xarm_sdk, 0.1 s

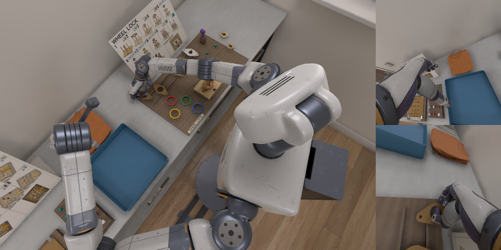R 645 -213 844, -17 5 -98, 68 73 -8, 7, tips 18 31 106, 18 63 108, 6 44 74, -10 40 66, -21 39 60. L 586 145 1243, 0 0 -100, -100 0 0, 96, tips 15 12 123, 21 -106 124, 4 -106 125, -13 -107 122, -28 -104 102. Base. Camera 176 182 1880, 15 -30 -94, -94 -35 -3
right.set_servo_cartesian([645.2, -213.2, 843.7, -175.3, -9.4, 136.6])
right.set_gripper_position(65)
right.move_thumb(17.9, 31.1, 106.5)
right.move_index(18.0, 63.3, 108.2)
right.move_middle(6.0, 43.6, 74.1)
right.move_ring(-9.6, 40.3, 66.0)
right.move_little(-20.9, 38.8, 59.9)
left.set_servo_cartesian([586.4, 144.8, 1242.7, 180.0, 0.0, -89.9])
left.set_gripper_position(850)
left.move_thumb(15.1, 12.0, 123.1)
left.move_index(21.1, -105.7, 124.2)
left.move_middle(4.0, -106.2, 125.3)
left.move_ring(-12.5, -106.9, 121.6)
left.move_little(-28.1, -104.4, 102.2)
base.move(0.0, 0.0, 0.0)

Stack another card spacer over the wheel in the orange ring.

right.set_servo_cartesian([645.7, -213.2, 843.1, -175.3, -9.4, 136.5])
right.move_thumb(17.8, 31.2, 106.0)
right.move_index(18.0, 63.9, 108.1)
right.move_middle(6.0, 43.7, 74.3)
right.move_ring(-9.6, 40.4, 66.1)
right.move_little(-20.7, 38.7, 59.8)
left.set_servo_cartesian([586.4, 144.7, 1242.8, 180.0, 0.0, -89.9])
